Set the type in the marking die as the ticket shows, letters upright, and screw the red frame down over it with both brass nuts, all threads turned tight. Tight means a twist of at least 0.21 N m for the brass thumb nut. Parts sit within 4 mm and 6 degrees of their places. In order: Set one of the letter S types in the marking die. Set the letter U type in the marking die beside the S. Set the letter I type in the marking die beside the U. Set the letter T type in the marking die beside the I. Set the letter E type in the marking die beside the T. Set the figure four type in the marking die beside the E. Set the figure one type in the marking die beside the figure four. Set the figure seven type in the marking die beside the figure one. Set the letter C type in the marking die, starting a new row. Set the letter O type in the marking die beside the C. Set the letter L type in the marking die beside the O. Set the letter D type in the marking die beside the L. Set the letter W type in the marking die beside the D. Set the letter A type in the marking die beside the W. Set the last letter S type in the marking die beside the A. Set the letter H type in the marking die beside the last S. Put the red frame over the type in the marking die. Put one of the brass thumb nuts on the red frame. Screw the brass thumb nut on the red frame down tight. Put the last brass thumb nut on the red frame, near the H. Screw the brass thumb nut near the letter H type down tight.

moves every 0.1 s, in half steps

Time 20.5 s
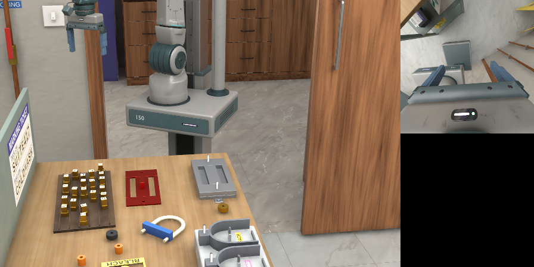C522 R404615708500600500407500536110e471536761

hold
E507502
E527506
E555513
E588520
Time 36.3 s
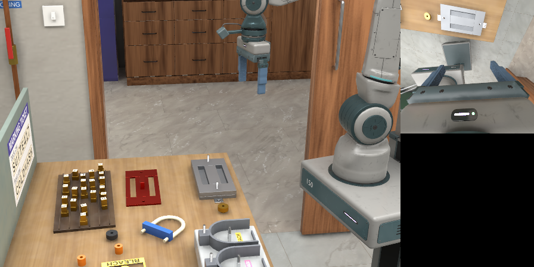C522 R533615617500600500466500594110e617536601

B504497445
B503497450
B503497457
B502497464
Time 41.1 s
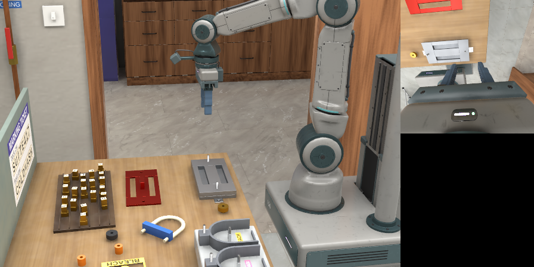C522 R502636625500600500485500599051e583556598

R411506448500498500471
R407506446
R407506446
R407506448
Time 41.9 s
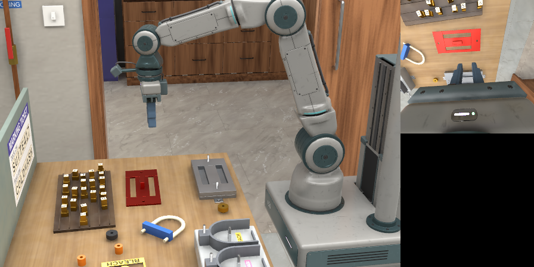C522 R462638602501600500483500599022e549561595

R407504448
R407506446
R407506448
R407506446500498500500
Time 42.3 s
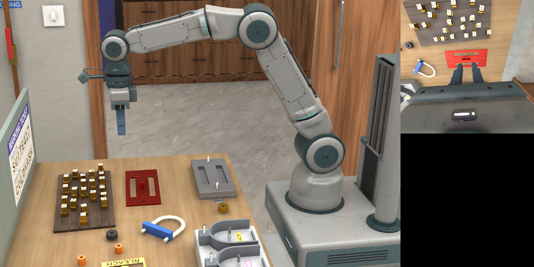C522 R443639591500600500482500598022e532568591

R409506446
R409506446
R411506448
R417506452500498502500
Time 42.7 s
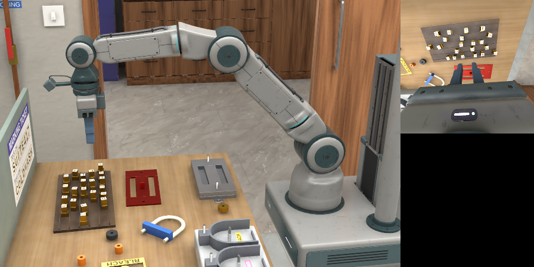C522 R425640580501600500482500598022e514582587

R433504462
R451502473
R474500485
hold
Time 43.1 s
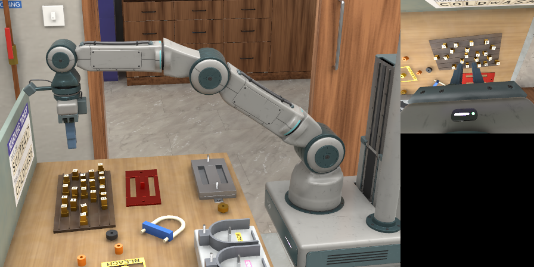C522 R416641575500600500481500598022e503595584

R500498500
hold
hold
hold
hold
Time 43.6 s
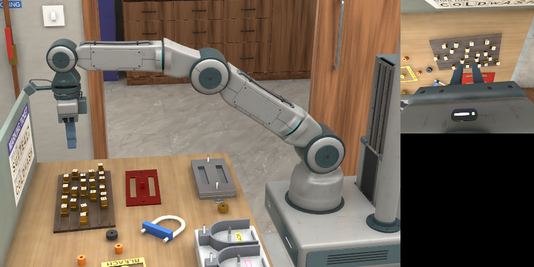C522 R416641575500600500481500598022e502595584

R494518492500502500500
R488538484500504500500
R481564472500506500500
R475576463500506500500
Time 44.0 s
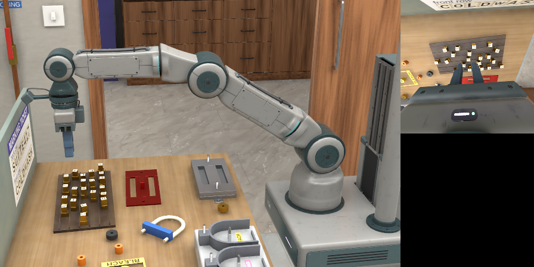C522 R414648572500600500483500599022e501598582

R473584459500508500500
R473580463500508500500
R481564472500506500500
R486544480500504500500
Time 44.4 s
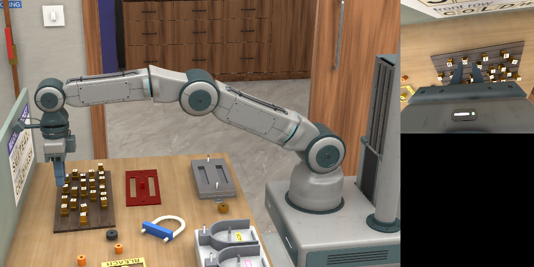C522 R409664565501600500488500599022e495608578

R494522488
hold
R500500500
hold
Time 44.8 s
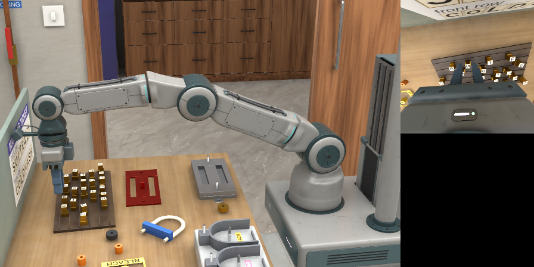C522 R408667563500600500489500599022e494610578

hold
hold
hold
R510510502
R520520504
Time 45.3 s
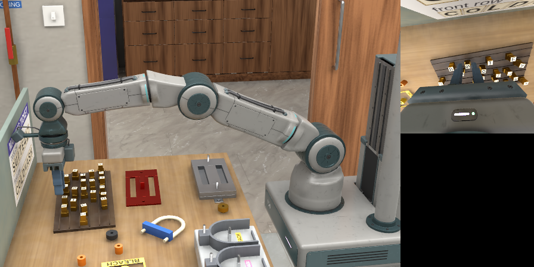C522 R409668563501600500489500599022e495609578

R522526504
R516528502500500502500
R508528502
R504522500
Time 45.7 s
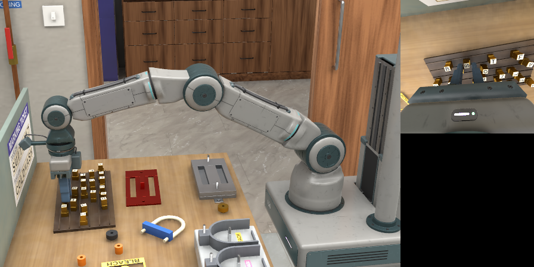C522 R412673564500600500489500599022e498603578

R500514500
hold
hold
hold
R500500500500500500479
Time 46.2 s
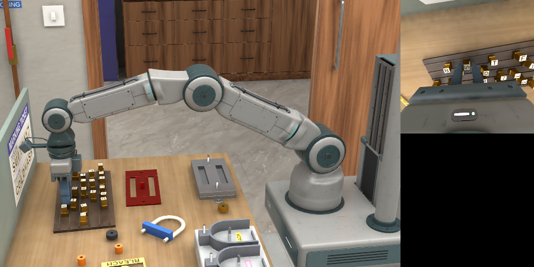C522 R412675564500600500489500599022e498603577

hold
hold
hold
R500486500
R502464500
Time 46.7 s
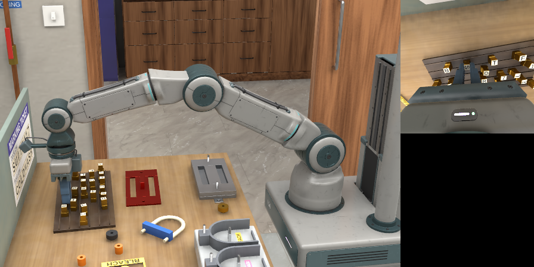C522 R412675564500600500489500599012e498603577

R518440506500490500500
R544428515500476500500
R577440526498460500500
R607466534498444498500
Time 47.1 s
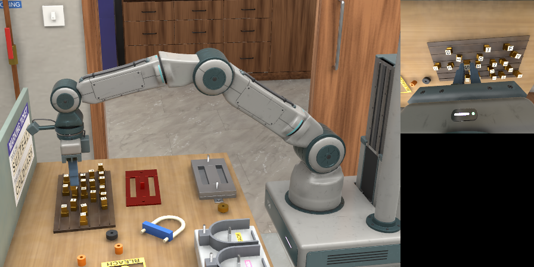C522 R420662566499600500474500597012e506591580

R625490539500434498500
R631498541502432498500
R633500541500430498500
R633500541500430498500
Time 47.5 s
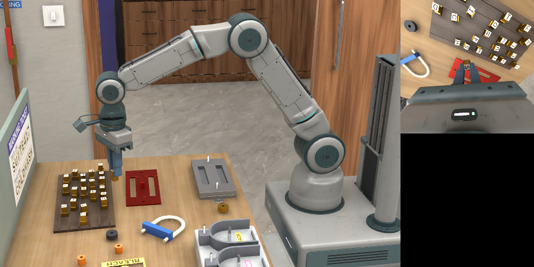C522 R446661575499600500432500574012e527571588

R633500541500430498500
R633500541500430498500
R631500541500432498500
R631498541500432498500
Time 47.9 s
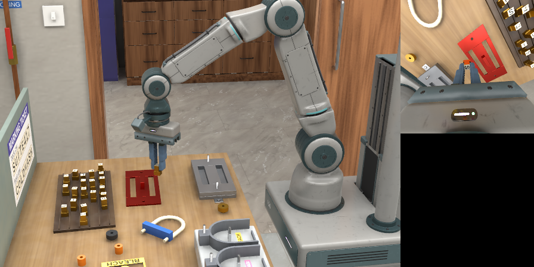C522 R473661583499600500405499532012e550561594

R627502539500434498500
R617506535500440498500
R591516528500454498500
R560528517500474500500
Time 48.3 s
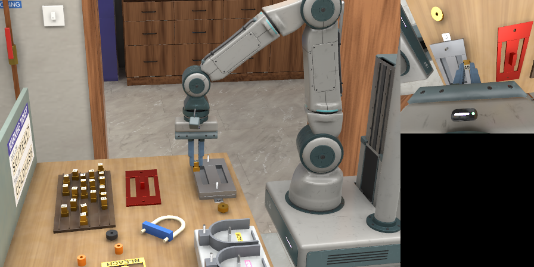C522 R497662590500600500400500491012e571557595

R530528509
hold
R502502502
hold
hold
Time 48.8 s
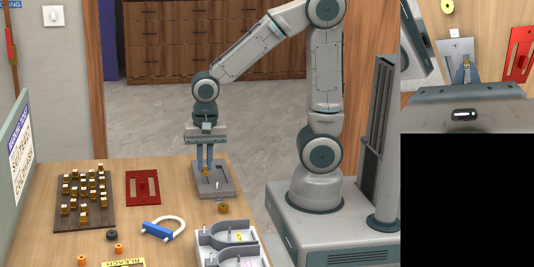C522 R500666592499600500401499487012e572557595

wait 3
R502512498
R502524496
R502528496500498498500
R502524496
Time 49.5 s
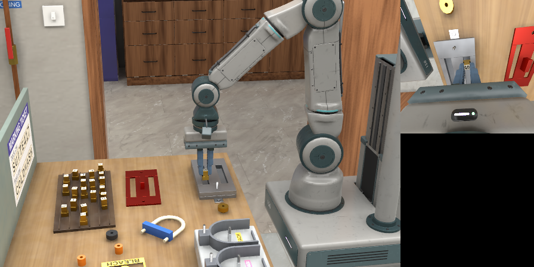C522 R501670591500600500401500487012e570557595

R500522496500500500500
R500518496
R500516496
R502514496
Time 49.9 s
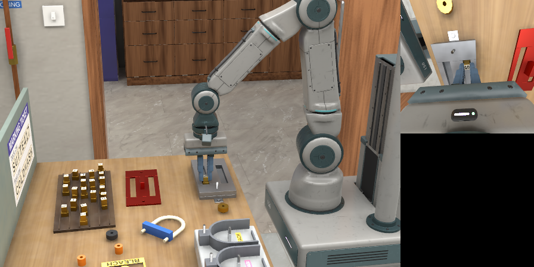C522 R501674590500600500401500487012e566557595

R500508496
R500502498
hold
hold
R500502500500500500510
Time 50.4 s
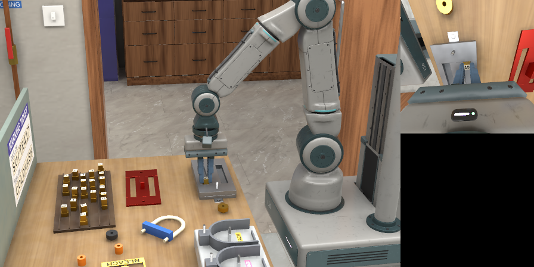C522 R501675590500600500401500487012e566557595

R500502500500500500509
hold
R500500500
R500486500
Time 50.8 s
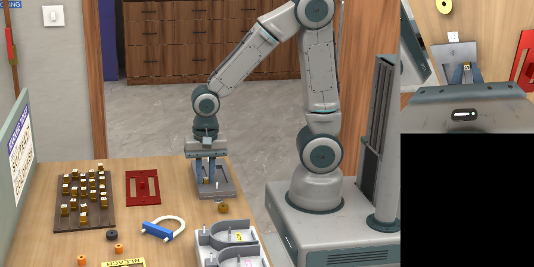C522 R501675590500600500401500487021e566557595

R498462500
R480442500500510500500
R452432499500524500500
R414446496500542500500
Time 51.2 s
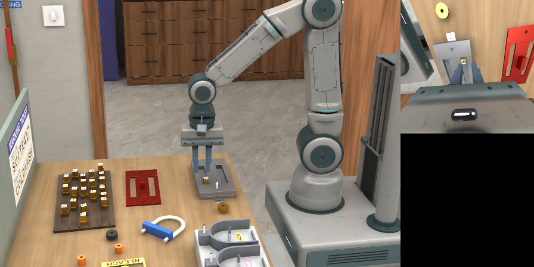C522 R499667590500600500400500491021e569557595

R384472495500558500500
R366494493500568500500
R360502495500570500500
R362502495500570500500
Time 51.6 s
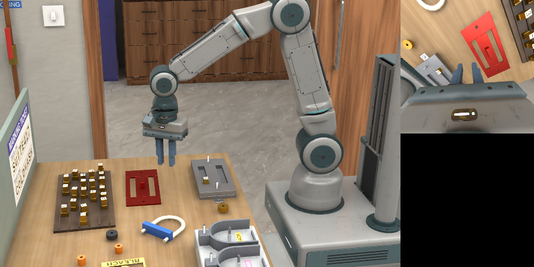C522 R471661588500600500408500538021e548561595

R362502495500570502500
R360502493502570502500
R362500493502570502500
R366504493500566502500
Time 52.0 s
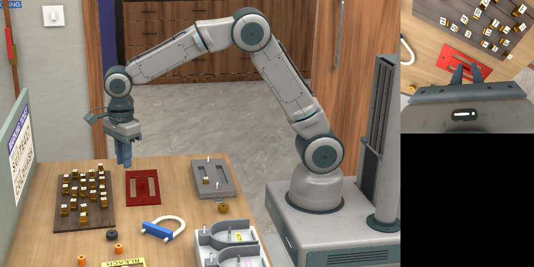C522 R443661587501600500437500578021e525573592

R378510495500560502500
R404520496500544502500
R438532497500524502500
R470530499
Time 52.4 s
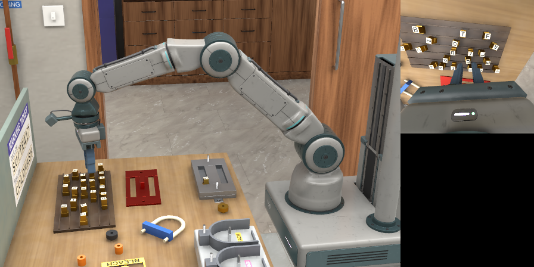C522 R423665586500600500465500594021e508587589

R488516502500502500500
hold
R500500500
hold
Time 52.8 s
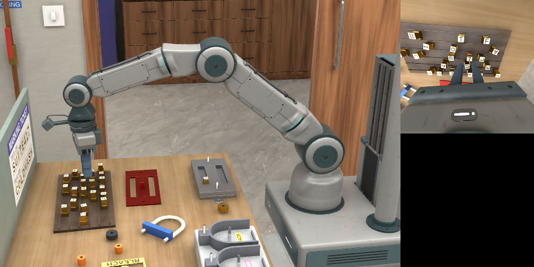C522 R421667586501600500466500594021e507589589

hold
hold
hold
R508516502
R516532504500498502500e508492494
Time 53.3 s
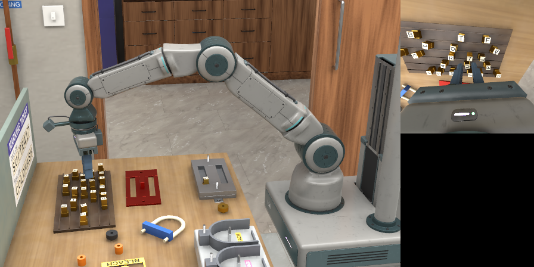C522 R422668586500600500466500594021e507589589

R514538504
R506532502
R500522500
hold
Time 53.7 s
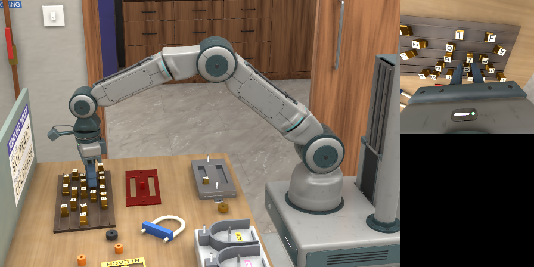C522 R423675587500600500465500594021e507589589

hold
hold
R500500500500500500479
hold
hold
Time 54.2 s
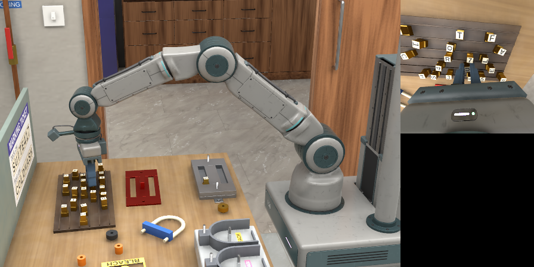C522 R424675586499600500465500594012e507589589

hold
R500496500
R502476500
R508452500500506500500
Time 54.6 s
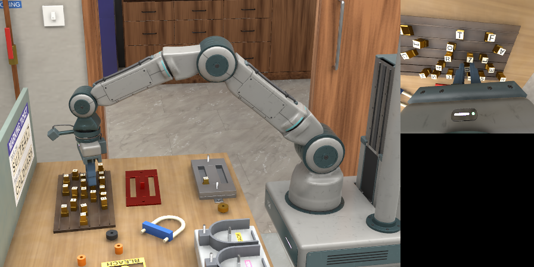C522 R424674586500600500465500594012e508588589

R534436503500524500500
R564434505500544500500
R598454508500566500500
R620480511500582498500
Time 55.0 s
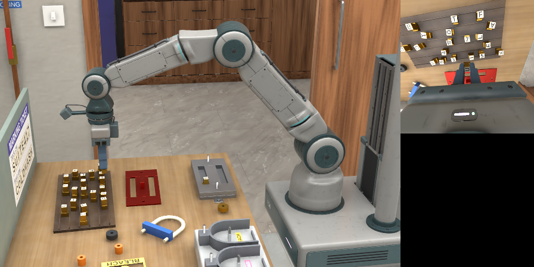C522 R435661588499600500493500600012e520577588

R632496513500590498500
R634498513500592498500
R634498513500594500500
R632500513500594500500
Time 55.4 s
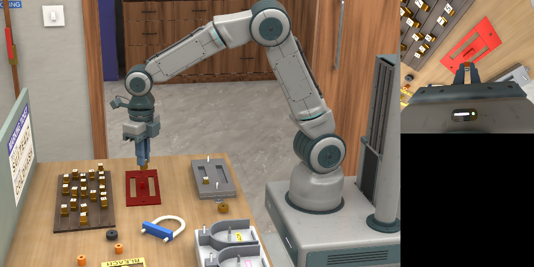C522 R459661590500600500547500588012e542564587

R632500513500592498500
R632500511500590498500
R624504511500584498500
R610510510500574500500
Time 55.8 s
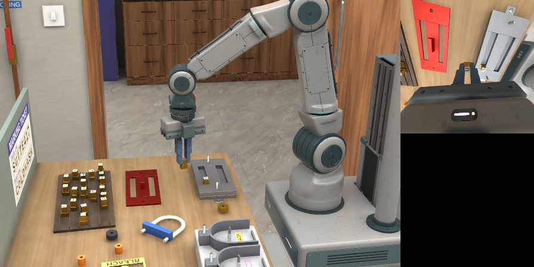C522 R489662593500600500594500535012e564558593

R578522508500548500500
R546530503500522498500
R518522500
R504508500
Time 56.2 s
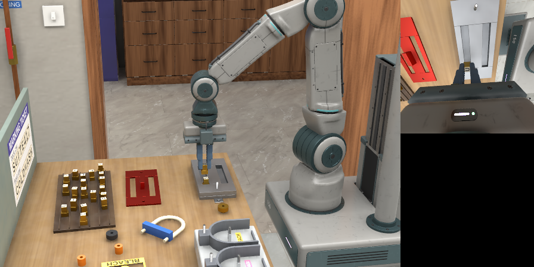C522 R500666594500600500599500513012e572557596

R502500500500500500500
hold
hold
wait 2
R500514500
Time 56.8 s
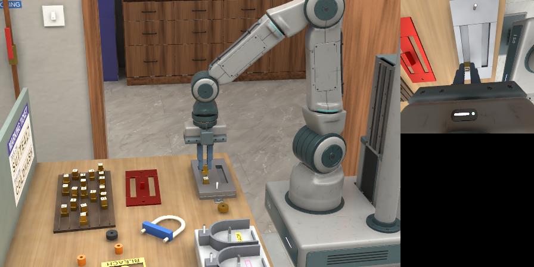C522 R501667594500600500599500513012e572557596

R500528500
R500532500
R500526500
R500524498
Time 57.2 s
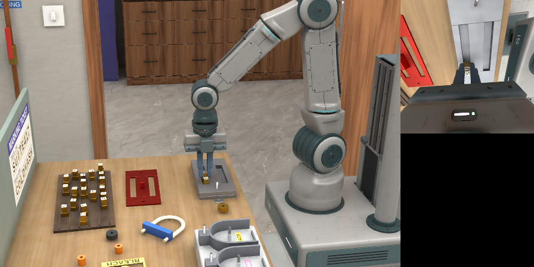C522 R501673594500600500599500513012e568557595

R500522498
hold
hold
R500504500500500500510
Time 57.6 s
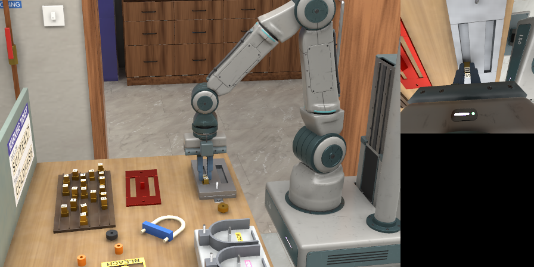C522 R501675593500600500599500513012e566557594

R500504500500500500509
hold
hold
R500496500
R500476500
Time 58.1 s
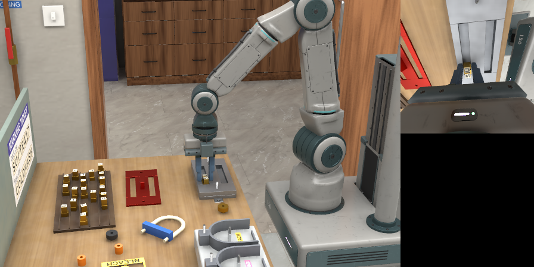C522 R501675593500600500599500513021e566557594

R494454500500498500500
R474438499500482500500
R446436497500464500500
R410456496500442500500
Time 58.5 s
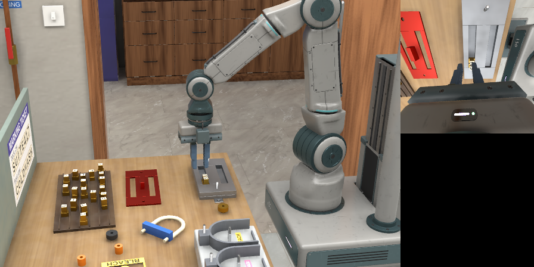C522 R495664593500600500597500525021e569557595

R386480495500426500500
R372498495500416500500
R370500495500412500500
R370500497500412500500
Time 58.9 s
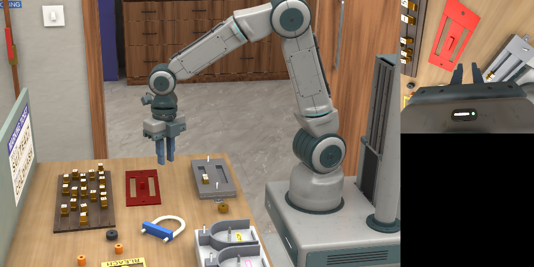C522 R474661592500600500574500567021e548562588

R368502495500414500500
R368502495500414502500
R372502495500414502500
R382506495500422502500
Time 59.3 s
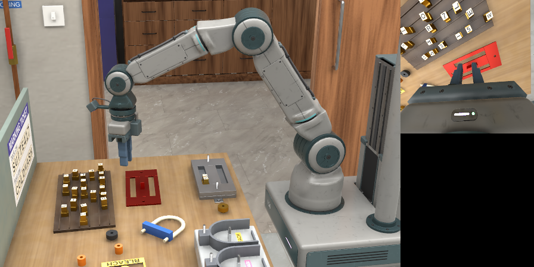C522 R444661591500600500514500599021e526572587

R398514496500434502500
R428524496500458502500
R458530499500482502500
R484522500
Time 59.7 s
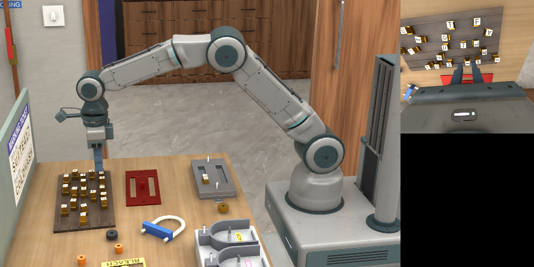C522 R429665590500600500482500598021e513583589

R496508500
R500500500500500500500
hold
R500500500
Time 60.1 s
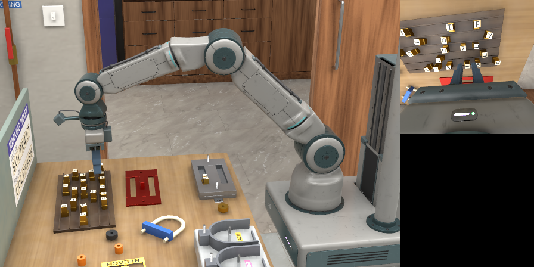C522 R427667590500600500481500598021e512584589

hold
hold
hold
R506518500500500500497
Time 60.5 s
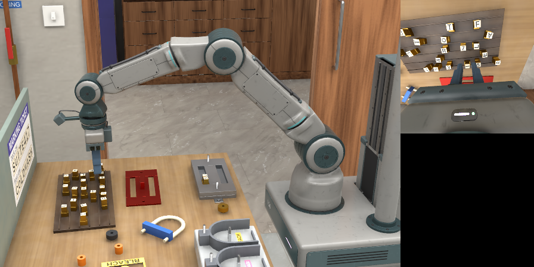C522 R428667590500600500481500598021e512584589

R512534502
R510540502
R504534500
R502522500
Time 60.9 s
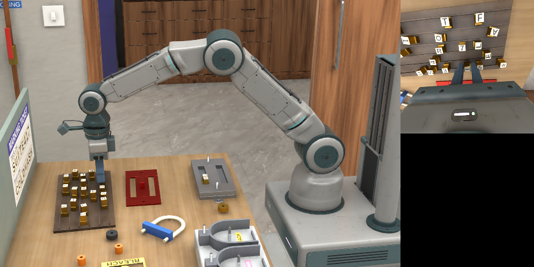C522 R429674590500600500481500598018e511584589

hold
hold
hold
R500500500500500500482
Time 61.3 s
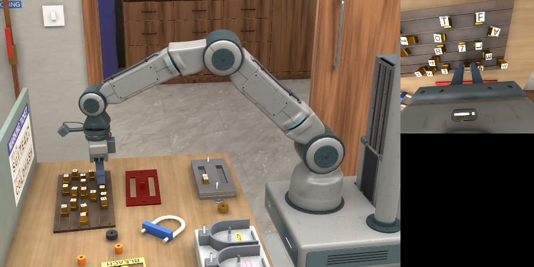C522 R429675590500600500481500598018e511584589

hold
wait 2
R500496500
R500478500
R504456500500504500500
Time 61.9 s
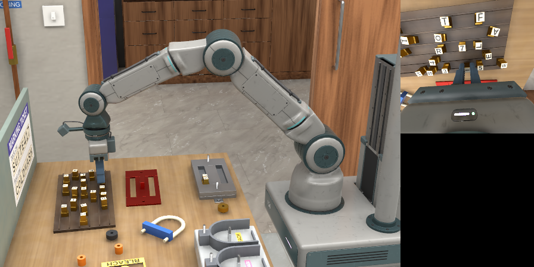C522 R429673590500600500481500598012e512584589

R526438503500518500500
R554434505500536500500
R588452510500558500500
R612478513500576500500
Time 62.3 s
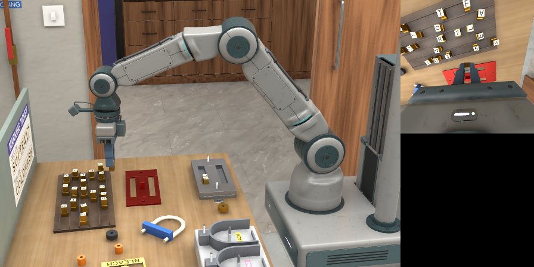C522 R439662591500600500505500600012e523575588

R624496515500584500500
R626498515500586500500
R626500515500586498500
R626500515500588498500
